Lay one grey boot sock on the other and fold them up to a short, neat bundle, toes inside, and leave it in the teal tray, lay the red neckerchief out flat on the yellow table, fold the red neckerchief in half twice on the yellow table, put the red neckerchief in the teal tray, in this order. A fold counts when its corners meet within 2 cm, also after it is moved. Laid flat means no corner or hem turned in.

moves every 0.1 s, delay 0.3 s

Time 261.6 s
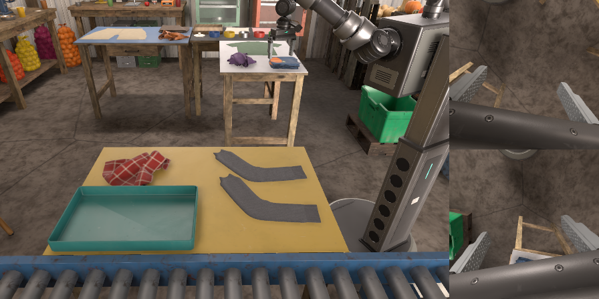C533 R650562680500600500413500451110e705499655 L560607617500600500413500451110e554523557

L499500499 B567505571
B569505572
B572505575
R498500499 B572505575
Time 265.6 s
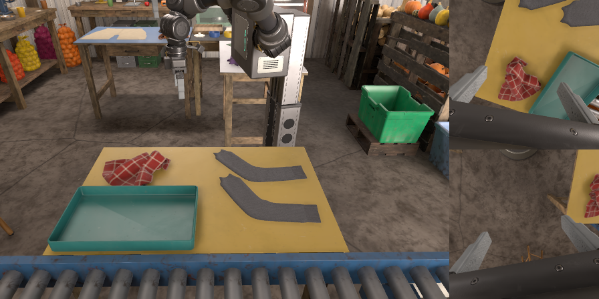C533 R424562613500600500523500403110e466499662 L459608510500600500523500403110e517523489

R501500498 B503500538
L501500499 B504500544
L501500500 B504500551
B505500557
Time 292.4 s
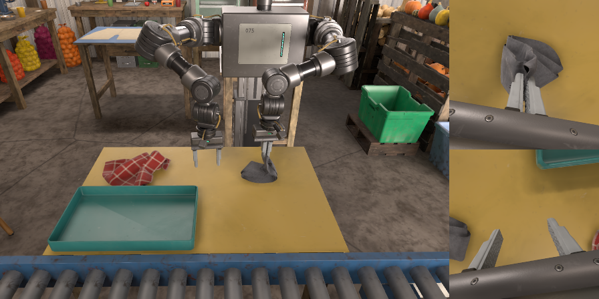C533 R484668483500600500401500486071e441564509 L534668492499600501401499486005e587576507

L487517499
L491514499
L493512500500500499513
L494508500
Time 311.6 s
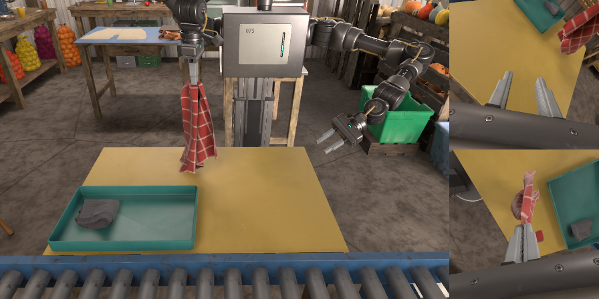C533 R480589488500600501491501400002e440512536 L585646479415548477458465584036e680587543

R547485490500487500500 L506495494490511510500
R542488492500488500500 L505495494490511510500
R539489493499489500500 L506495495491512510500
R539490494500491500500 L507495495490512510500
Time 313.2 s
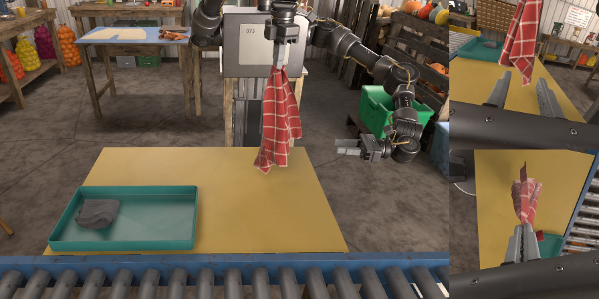C533 R538575477500600500540501408002e502510534 L594640473401504515515500599040e665603532

hold
hold
hold
hold
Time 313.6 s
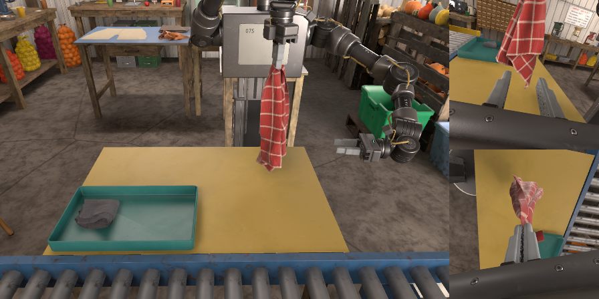C533 R538575478500600500539500408002e502510534 L594640473401504515515500599040e665603532

hold
hold
hold
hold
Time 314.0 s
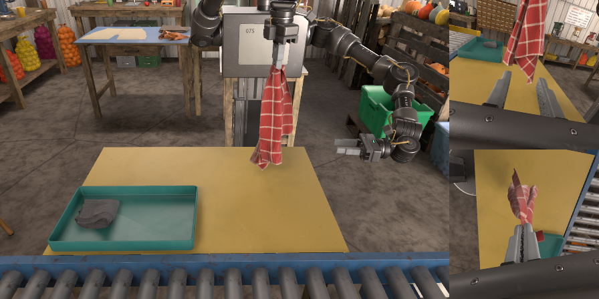C533 R538575478500600500539500408002e502510534 L594640473401504515515500599040e665603532

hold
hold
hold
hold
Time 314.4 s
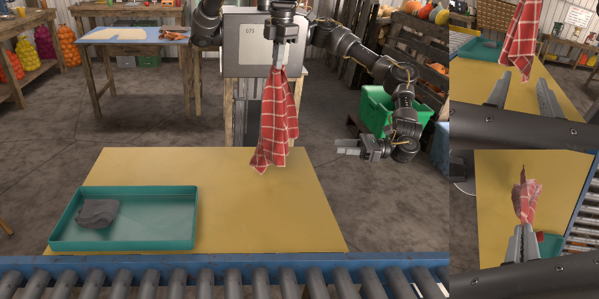C533 R538575478500600500539500408002e502510534 L594640473401504515515500599040e665603532

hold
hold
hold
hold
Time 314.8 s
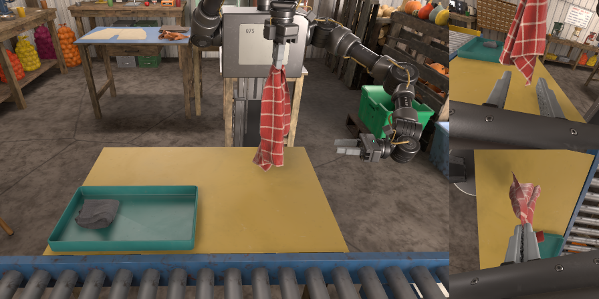C533 R538575478500600500539500408002e502510534 L594640473401504515515500599040e665602532

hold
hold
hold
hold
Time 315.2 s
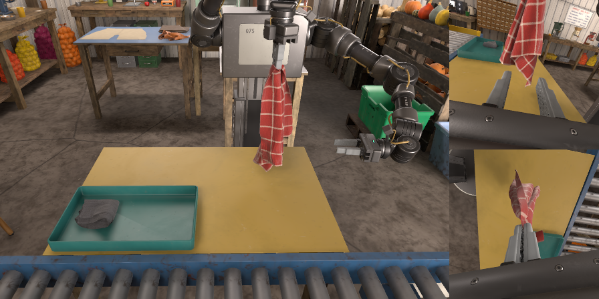C533 R538575478500600500539500408002e502510534 L594640473401504515515500599040e665602532

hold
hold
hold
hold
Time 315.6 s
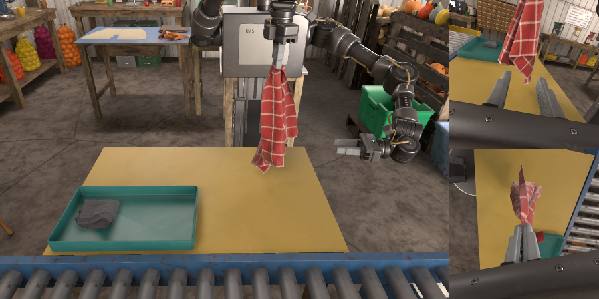C533 R538575478500600500539500408002e502510534 L594640473401504515515500599040e665603532

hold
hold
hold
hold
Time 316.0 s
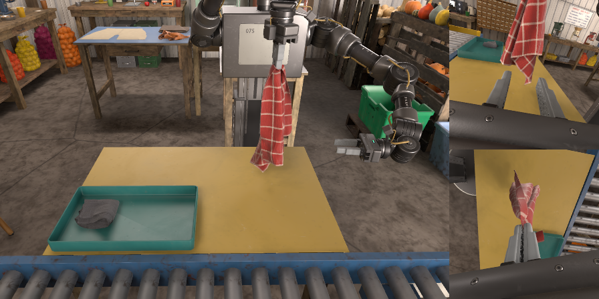C533 R538575478500600500539500408002e502510534 L594640473401504515515500599040e665603532

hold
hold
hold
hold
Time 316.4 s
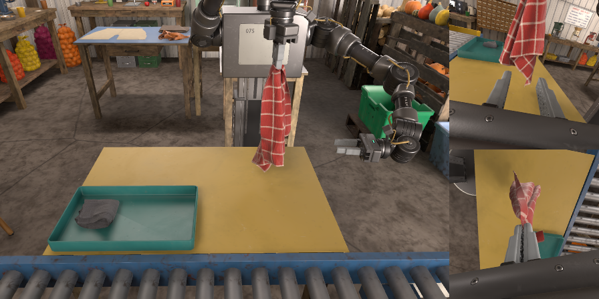C533 R538575478500600500539500408002e502510534 L594640473401504515515500599040e665603532

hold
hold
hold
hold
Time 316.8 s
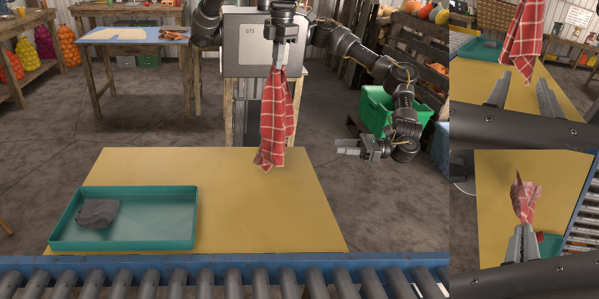C533 R538575478500600500539500408002e502510534 L594640473401504515515500599040e665603532

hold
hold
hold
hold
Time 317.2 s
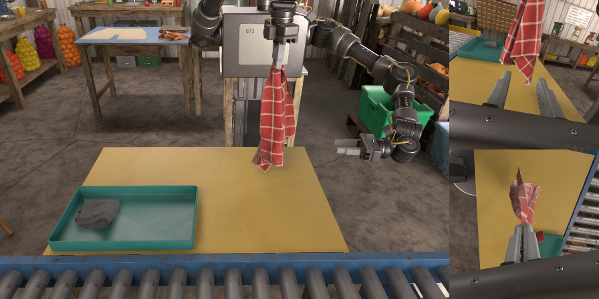C533 R538575478500600500539500408002e502510534 L594640473401504515515500599040e665603532

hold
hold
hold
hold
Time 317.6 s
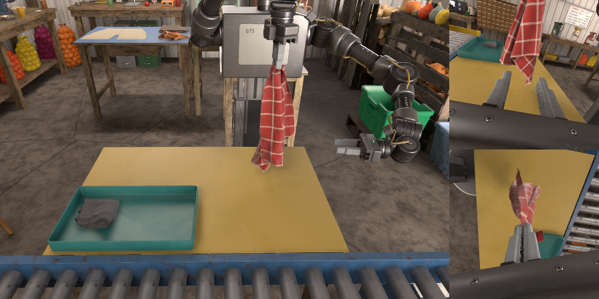C533 R538575478500600500539500408002e502510534 L594640473401504515515500599040e665603532

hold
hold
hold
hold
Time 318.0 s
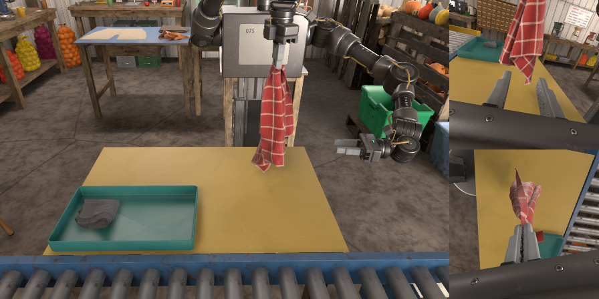C533 R538575478500600500539500408002e502510534 L594640473401504515515500599040e665603532

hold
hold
L496497505500497498500
L491493511500494495500
L482488520501488491500
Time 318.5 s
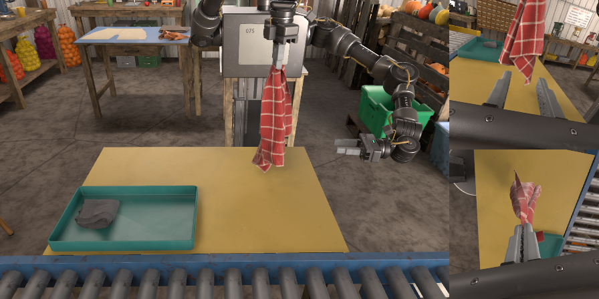C533 R538575478500600500539500408002e502510534 L594640473401504515515500599040e665603532

L475485528501484488500
L467485532501481485500
L462487532501480485500e522473521
L456491526501483486500
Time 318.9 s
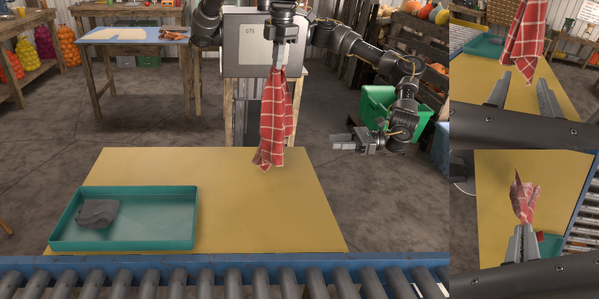C533 R538575477500600501539501408002e502510534 L587636479401514501501498600040e676594539

L452495519501486489500
L456499509500491493500
L463502502500496497500
L470505497500499499500
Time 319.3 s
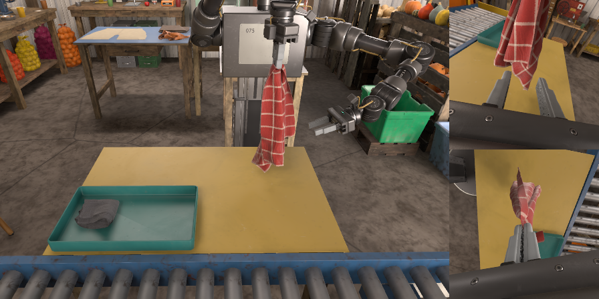C533 R538574478500600500539500408002e502510534 L571632489408532479477499597040e681586543

L473508494
L478509493
L482509493500500500484
L489506496
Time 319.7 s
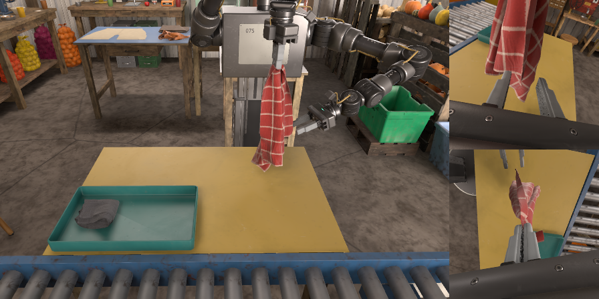C533 R538575478500600500539500408002e502510534 L558634489409534475474500597040e673589535

hold
hold
L501499501500500500486
hold
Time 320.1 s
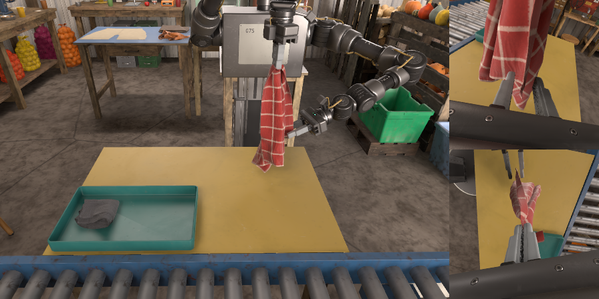C533 R538575477500600500539500408002e502510534 L553636487409534476474500597024e669592532

R500500500
L499500500
L499500500500500500490e499496498
L500500500
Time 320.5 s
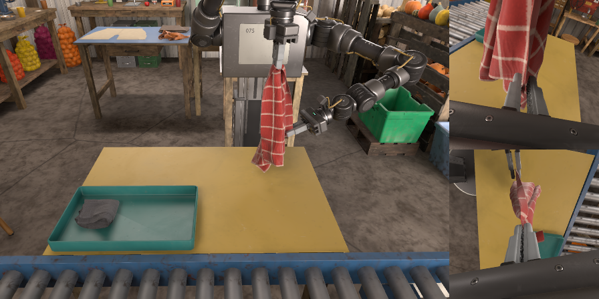C533 R538575478500600500539500408002e502510534 L553636487409534476474500597010e669591532

hold
hold
hold
hold
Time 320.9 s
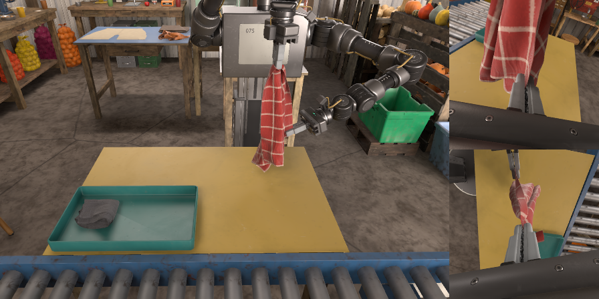C533 R538575478500600500539500408002e502510534 L553636487409534476474500597002e669590531

hold
R495500498499501500500 L503497498499500496500
R489501495498502500500 L508493494499500492500
R480503489497505500500 L515487487497499484500
R474505484496507500500 L521482480496499477500
R469507476495508499500 L523476472496499473500
